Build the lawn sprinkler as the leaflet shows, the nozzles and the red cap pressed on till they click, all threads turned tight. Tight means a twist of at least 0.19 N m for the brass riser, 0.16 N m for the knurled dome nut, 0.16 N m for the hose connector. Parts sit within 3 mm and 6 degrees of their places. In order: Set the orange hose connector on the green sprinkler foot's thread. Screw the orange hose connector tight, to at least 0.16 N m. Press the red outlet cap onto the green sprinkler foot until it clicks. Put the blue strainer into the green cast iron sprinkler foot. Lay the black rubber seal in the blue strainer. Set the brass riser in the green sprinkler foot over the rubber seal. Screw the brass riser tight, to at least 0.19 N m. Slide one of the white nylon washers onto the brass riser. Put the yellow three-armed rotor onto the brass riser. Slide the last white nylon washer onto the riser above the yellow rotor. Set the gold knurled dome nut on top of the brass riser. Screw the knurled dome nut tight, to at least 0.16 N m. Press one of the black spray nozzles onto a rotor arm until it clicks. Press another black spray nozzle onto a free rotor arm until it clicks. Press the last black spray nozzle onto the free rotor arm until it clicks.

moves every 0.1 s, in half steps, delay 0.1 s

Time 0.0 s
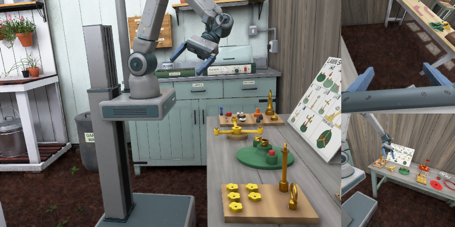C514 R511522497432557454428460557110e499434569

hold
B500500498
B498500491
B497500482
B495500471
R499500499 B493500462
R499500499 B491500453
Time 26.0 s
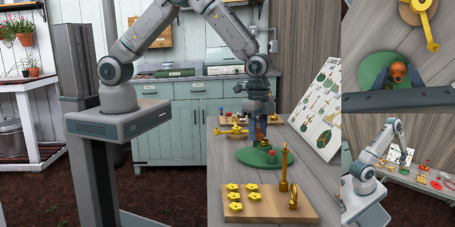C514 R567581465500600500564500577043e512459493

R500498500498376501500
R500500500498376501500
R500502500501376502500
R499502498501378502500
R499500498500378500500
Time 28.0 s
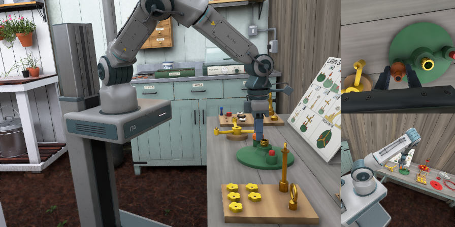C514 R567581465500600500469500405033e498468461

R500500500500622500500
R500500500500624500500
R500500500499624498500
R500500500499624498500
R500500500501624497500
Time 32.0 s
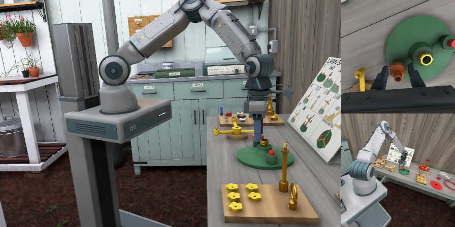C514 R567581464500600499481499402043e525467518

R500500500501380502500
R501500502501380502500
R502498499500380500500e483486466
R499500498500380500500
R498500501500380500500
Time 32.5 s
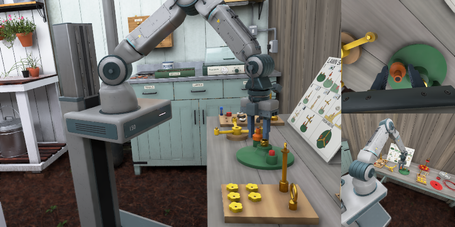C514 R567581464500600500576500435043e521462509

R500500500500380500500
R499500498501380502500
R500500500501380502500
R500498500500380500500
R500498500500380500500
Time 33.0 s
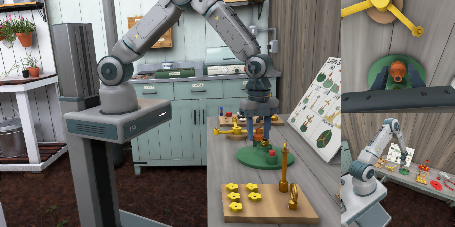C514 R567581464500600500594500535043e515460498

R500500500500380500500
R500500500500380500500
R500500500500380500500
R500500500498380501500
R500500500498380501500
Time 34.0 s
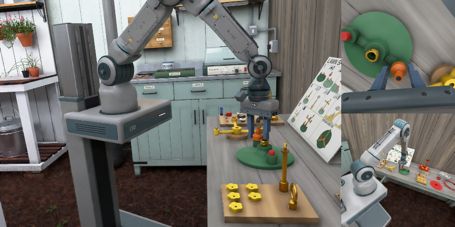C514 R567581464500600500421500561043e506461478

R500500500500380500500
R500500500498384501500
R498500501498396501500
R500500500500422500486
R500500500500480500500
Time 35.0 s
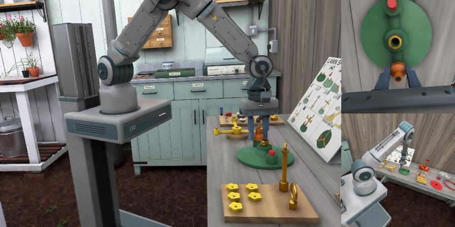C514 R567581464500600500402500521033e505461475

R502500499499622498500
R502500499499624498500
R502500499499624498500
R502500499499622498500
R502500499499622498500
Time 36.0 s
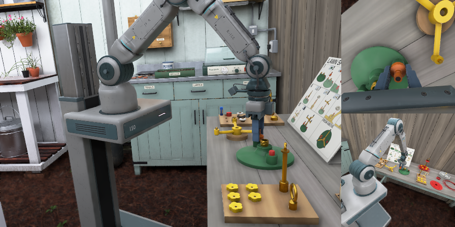C514 R567581465499600500572500569033e515460496

R501502497499622498500
R501502497499622498500
R501502497497622499500
R501502497497624499500
R501502497499624498500
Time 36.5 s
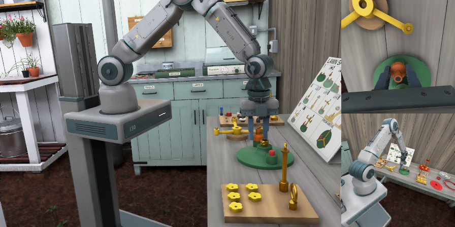C514 R567581465499600500595501470033e520462506

R501502497499620498500
R501502497497606499500
R501502497497588499500
R501502497497572499500
R499502498497560499500
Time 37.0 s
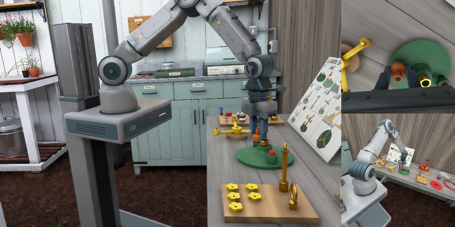C514 R567581464499600501533501406033e524465514

R499502498497554499500
R499502498498554501500
R499502498498554501500
R499502498498554501500
R499502498498556501500
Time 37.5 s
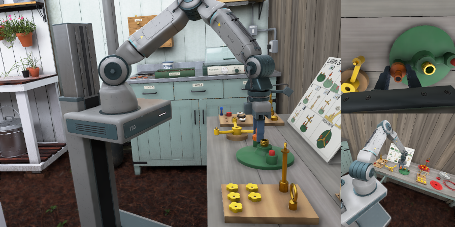C514 R567581464500600501486501401033e526468518

R499500498498552501500e511516526
R499500498498536501500
hold
hold
hold
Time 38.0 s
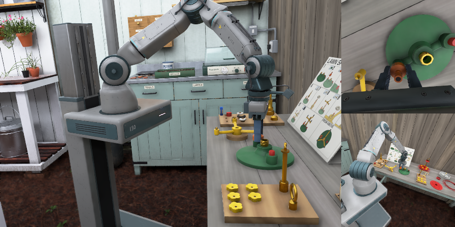C514 R567581464499600500458500409033e527470522

R500500500500502500512
hold
hold
hold
hold
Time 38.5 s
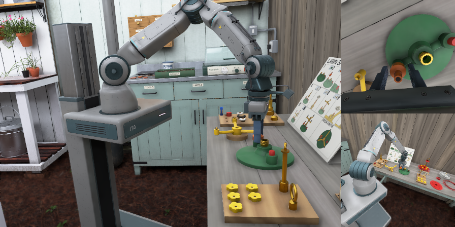C514 R567581464499600500457500410045e527470522

hold
R500474500
R499450503
R497436519499496498500
R496444541500492500500
R497466580500486500500
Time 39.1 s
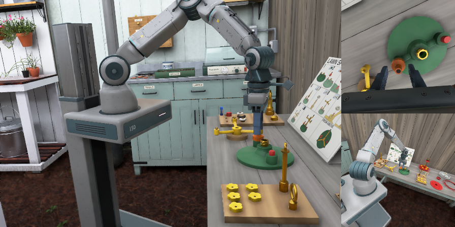C514 R567572466500600500459500409045e522463526

R495488611500480500497
R495500631500476500500
R494500633501474502500
R493500631501474502500
R493500631500476500500
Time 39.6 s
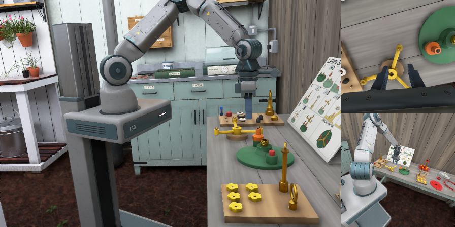C514 R566569496500600500477500403042e512456543

R493500631502476499500
R496500632502476499496
R495500631500476500500
R494500633500476500500
R493500631500474500500
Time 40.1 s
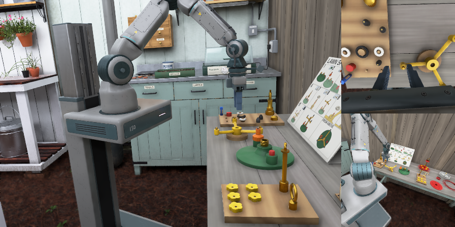C514 R564569529500600499498499400038e502453557

R494502629502476499500
R494516622500478500500
R496530606500480500497
R497548569501486502500
R500554530
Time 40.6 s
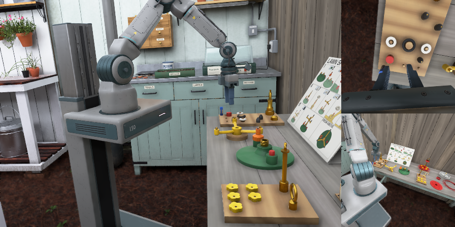C514 R563573559500600499518499402035e498457569

R498538505
R500514500
hold
hold
hold
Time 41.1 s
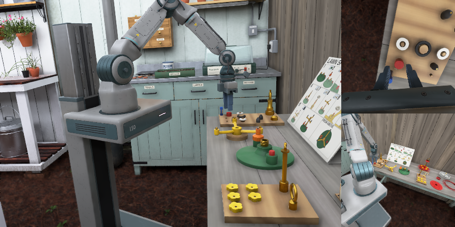C514 R563580561500600500519500402035e501459570

hold
R501520497
R505538496
R505538496
R502522499
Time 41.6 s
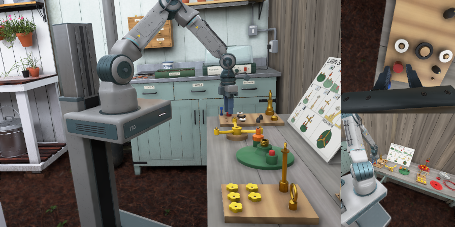C514 R563585561499600500519500402035e504463570

hold
hold
hold
R500500500501500497465
hold
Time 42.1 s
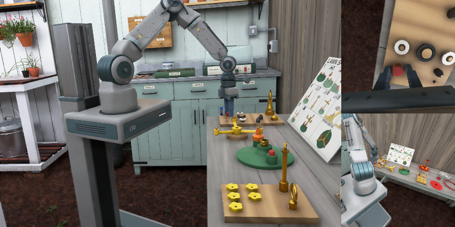C514 R563586561500600500519500402023e504463570

R500500500500500500500
hold
hold
hold
R497476499
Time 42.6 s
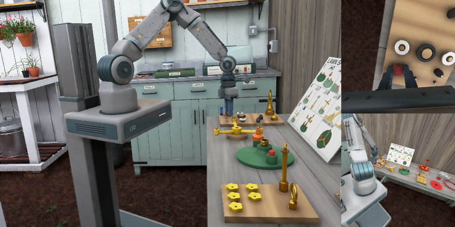C514 R563586561500600500519500402023e504463570

R499452498
R500434496
R500434489
R501438476500504500500
R499444457500508500500
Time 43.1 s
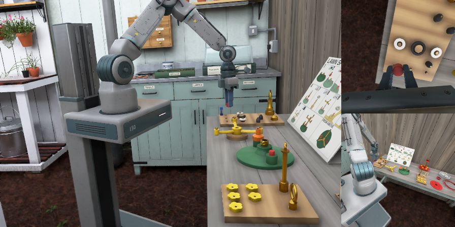C514 R563572558501600500518500402023e498455567

R499458426500514500500
R502472397500520500500
R501486376500524500500e520492461
R502494368498526501500e528498460
R502500368498526501500e534502453
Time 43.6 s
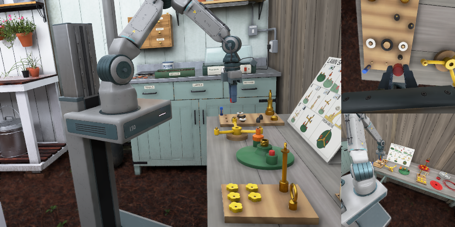C514 R564565533501600500500500400023e500451557

R502500368500526500500e536504447
R501500367500524500500
R500500369500524500500
R500500369500524500500
R502500368500526500500
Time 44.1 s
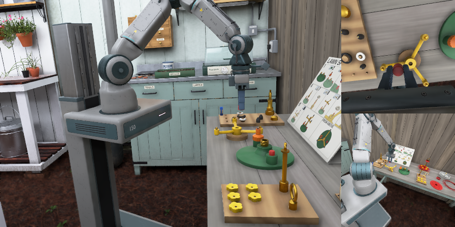C514 R564565500500600500479500402023e509453543

R502498368498526501500
R502500368498526501500
R502500368499524498500
R500500369499524498500
R500500369500526500500
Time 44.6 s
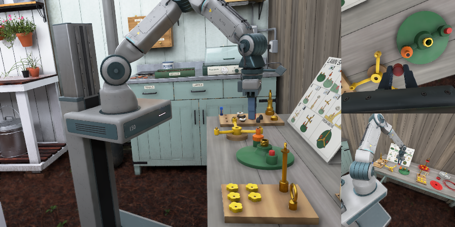C514 R565565466500600500457500410023e519460525

R501500371500526500500
R502508373499524498500
R500518384499522498500
R501536421500516500500
R500548461
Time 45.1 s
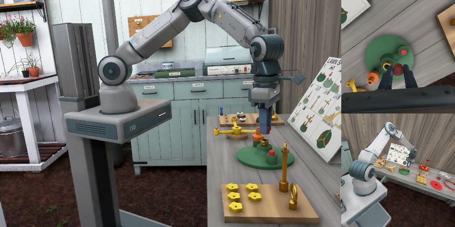C514 R565569437500600501440501420023e527472506

R502536488
hold
hold
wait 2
R508512492
R516522487
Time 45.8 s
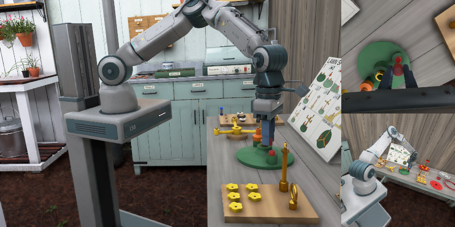C514 R565574435500600500440500420023e528475503

R512524488
R507514495
R500510500
R501514502
R500520500
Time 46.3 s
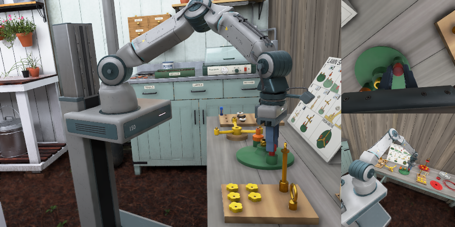C514 R567578433500600500440500420023e530479501

R500522500
R500524500
R498526501
R498528501
hold
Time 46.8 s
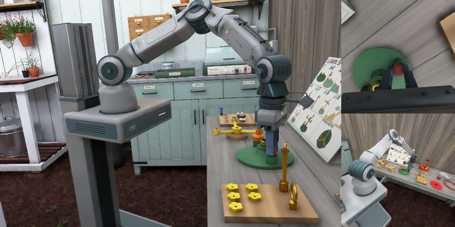C514 R567581433501600500440500420023e530480501

hold
R500512500
R500498500
R500494500
hold
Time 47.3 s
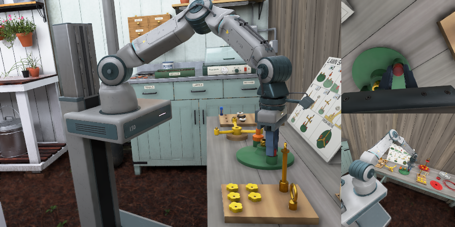C514 R567581433500600500440500420023e530480501

hold
R500500500500500500500
hold
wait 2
R500500500500500500511
hold
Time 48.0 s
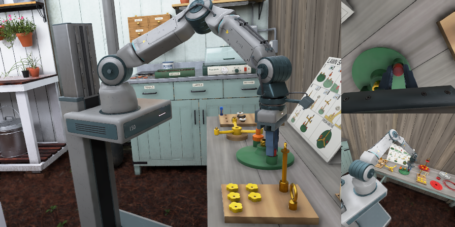C514 R567581433500600500440500420023e530480501

hold
hold
R498500501
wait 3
R500472500
R500444504502498499500
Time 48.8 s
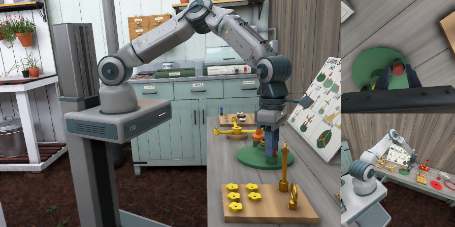C514 R567581434500600500440500420034e530479502

R499426518501494493500
R498434536499486487500
R498450571498474475500
R496468602496462465500
R494482622494454457500
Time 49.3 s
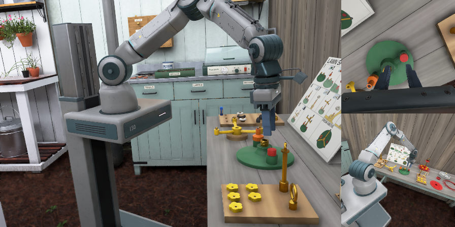C514 R567566444513599500451507413034e518459510

R495488626491454454500
R493492616491458458500e407426492
R493494605491462463500e421446477
R492496603492464466497e432462468
R489494611493460468497
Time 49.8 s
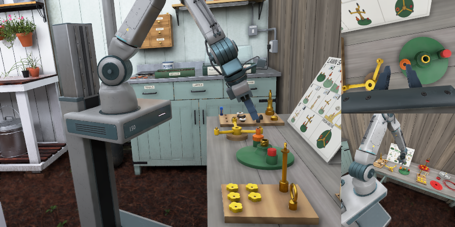C514 R566563473547588504489510401034e496441507

R487496623494456472500
R488498634499454478500
R487500636502452484500
R482500636503450486500
R480500637503450488500
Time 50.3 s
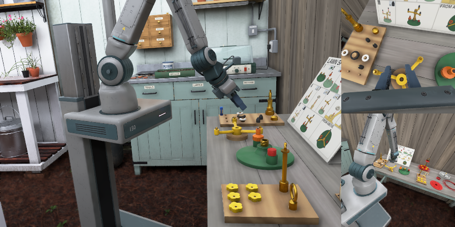C514 R562562506559577523529506405031e492438512

R481500639505452487500
R480502637505452491500
R476506637506450498500
R476510637504448500500
R477512634502452495500
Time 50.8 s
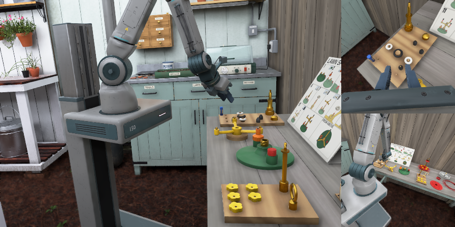C514 R556563541548572550567506426031e495440518

R480516622502460488500
R490528589501474487500
R501536552502488488500
R502524521
R500508504
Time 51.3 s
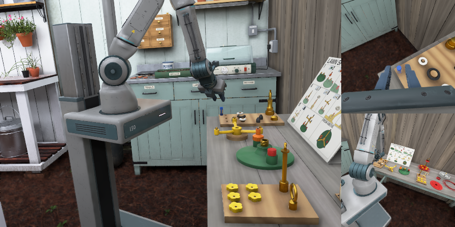C514 R554569564540568562584500445031e504446525

R499498498500500500500
hold
hold
R507516506
R513532510
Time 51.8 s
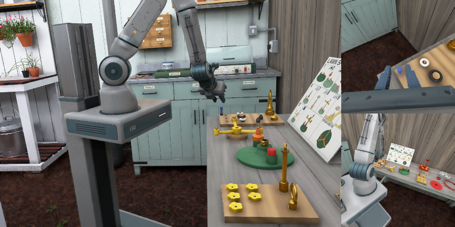C514 R554570564540568562584500445031e505446525

R515540515e539534520
R513534514
R507524512
R505516507
hold
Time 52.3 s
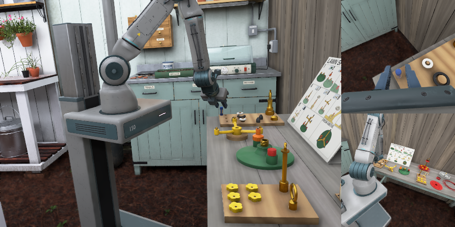C514 R557578567540568562584500445031e512453529

hold
hold
R499500498500500500479
hold
hold
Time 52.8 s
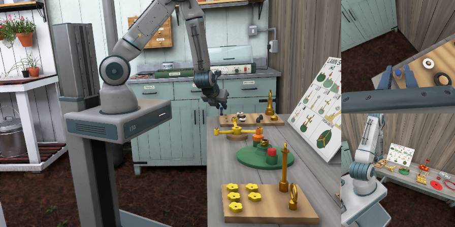C514 R557578567540568562584500445013e513453529

R500500500
hold
R500500500500500500497
R500500500500500500505
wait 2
R500476500
R501452497
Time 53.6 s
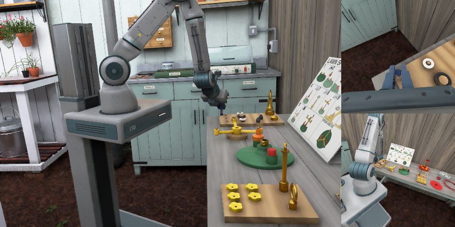C514 R557577567540568562584500445013e511452529

R501432487500504500500
R501432471498508501500
R507442434500520500500
R511458399502532499500
R514476376502540499500
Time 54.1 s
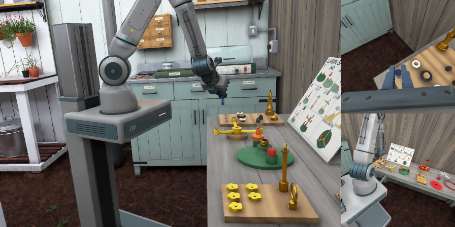C514 R558562555548568556576500435013e497441522

R515488367500544500500
R514494366500544500500
R513496364500546500500
R513496364500546500500
R511496364498544501500
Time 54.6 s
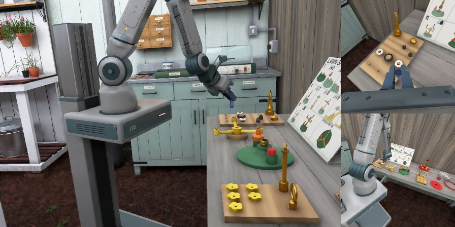C514 R562560521566567534545501411013e493439514

R512494362498544501500
R511494363500544500500
R511494363500544500500
R511496363498546501500
R508502362498546505500
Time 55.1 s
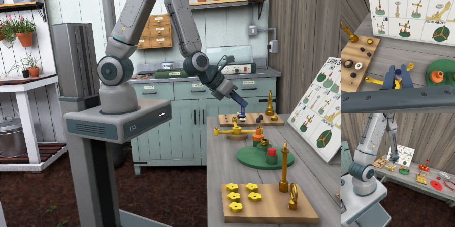C514 R565559486573568506508500400013e493439507

R506508362497546508500
R506508362498546505500
R508510371498544501500
R506514397498532496500
R504520433499520492500
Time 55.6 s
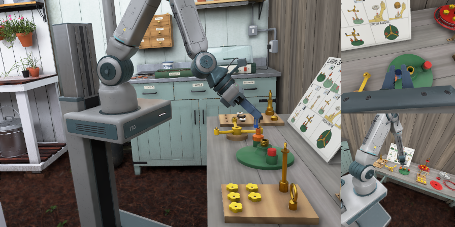C514 R566561453569570479471499404013e498444500

R501516467499510494500
hold
hold
hold
hold
R512512497
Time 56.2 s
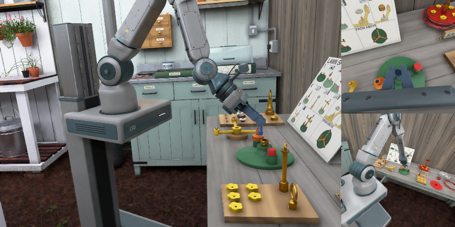C514 R566563449569568476467500406013e501447499

R521522493
R518522492
R507512497
R500510500
R498516501
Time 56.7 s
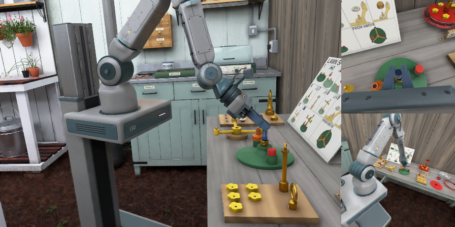C514 R569567448569568476467500406013e506450498

R500520500
R500522500
R500524500
R500524500
R498516501
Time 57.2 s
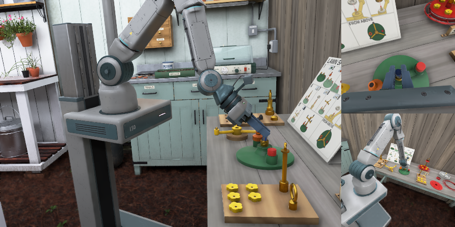C514 R569573448569568476467500406012e510455497

hold
hold
hold
R500500500500500500515
hold
hold
